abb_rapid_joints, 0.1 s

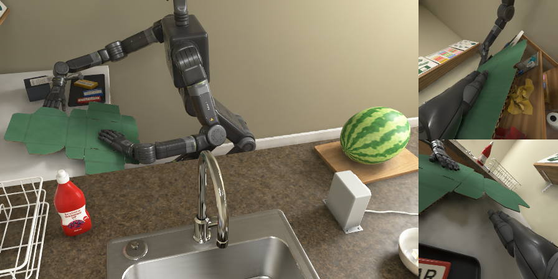R joints 67 13 -62 48 100 -57 -62, 614 -2 827, 6 24 -97, 23 94 24, 29, tips 55 104 75, 27 143 97, 5 153 102, -17 145 98, -39 121 88. L joints -14 23 23 105 98 -65 -88, 374 290 779, 51 -38 -78, -41 69 -60, 30, tips 54 -104 75, 27 -144 95, 4 -155 99, -17 -146 96, -40 -123 83. Torso joints 270. Base. Camera 277 1567 1740, -20 -78 -59, -97 24 2
T_ROB_R: MoveAbsJ [67.0,13.3,-61.5,47.9,100.3,-56.6,-61.8], vmax, fine, tool0;
T_ROB_R: g_MoveTo 29.3;
T_ROB_R: Set_thumb [55.5,103.7,74.8];
T_ROB_R: Set_index [26.7,143.0,96.6];
T_ROB_R: Set_middle [4.7,153.0,101.6];
T_ROB_R: Set_ring [-17.4,144.8,97.7];
T_ROB_R: Set_little [-39.2,120.9,88.0];
T_ROB_L: MoveAbsJ [-14.5,23.2,23.3,105.1,98.4,-65.0,-87.8], vmax, fine, tool0;
T_ROB_L: g_MoveTo 30.2;
T_ROB_L: Set_thumb [54.4,-104.1,74.6];
T_ROB_L: Set_index [26.7,-143.7,95.1];
T_ROB_L: Set_middle [4.2,-154.9,99.1];
T_ROB_L: Set_ring [-17.4,-146.3,95.8];
T_ROB_L: Set_little [-40.0,-123.1,83.3];
Set_torso [269.7];
Set_base [0.0,0.0,0.0];

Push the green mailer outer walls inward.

T_ROB_R: MoveAbsJ [68.1,8.4,-61.5,42.7,99.4,-55.7,-62.5], vmax, fine, tool0;
T_ROB_R: g_MoveTo 28.8;
T_ROB_R: Set_thumb [55.6,104.1,75.1];
T_ROB_R: Set_index [26.9,143.6,96.7];
T_ROB_R: Set_middle [4.8,152.7,101.8];
T_ROB_R: Set_ring [-17.3,144.6,97.9];
T_ROB_R: Set_little [-39.6,122.9,85.2];
T_ROB_L: MoveAbsJ [-14.5,23.4,23.0,105.2,97.5,-64.5,-86.6], vmax, fine, tool0;
T_ROB_L: g_MoveTo 30.4;
T_ROB_L: Set_thumb [55.4,-103.1,74.6];
T_ROB_L: Set_index [26.6,-142.3,97.5];
T_ROB_L: Set_middle [4.2,-153.9,99.1];
T_ROB_L: Set_ring [-17.4,-144.2,98.5];
T_ROB_L: Set_little [-40.0,-122.9,84.3];
Set_base [0.1,0.2,0.0];
